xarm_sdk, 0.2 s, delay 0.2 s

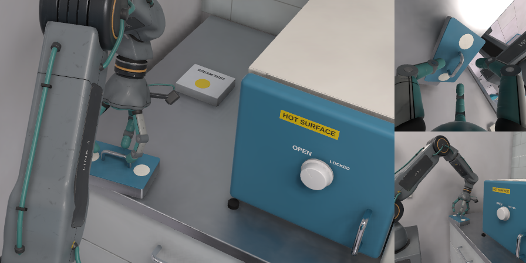R 462 158 71, -41 -6 -91, -89 -18 41, 66, tips 0 -41 144, 35 21 143, -36 20 143. Camera -285 -407 930, 67 35 -66, 50 -87 4
arm.set_servo_cartesian([461.6, 157.9, 70.5, 155.7, 1.3, -79.3])
arm.set_gripper_position(394)
arm.move_thumb(0.0, -40.6, 143.7)
arm.move_index(35.4, 20.5, 143.4)
arm.move_middle(-35.7, 20.4, 143.4)

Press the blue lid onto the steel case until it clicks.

arm.set_servo_cartesian([478.8, 160.4, 135.2, 155.7, 1.2, -79.3])
arm.set_gripper_position(400)
arm.move_thumb(0.0, -41.2, 143.4)
arm.move_index(36.0, 20.7, 143.4)
arm.move_middle(-36.2, 20.7, 143.3)
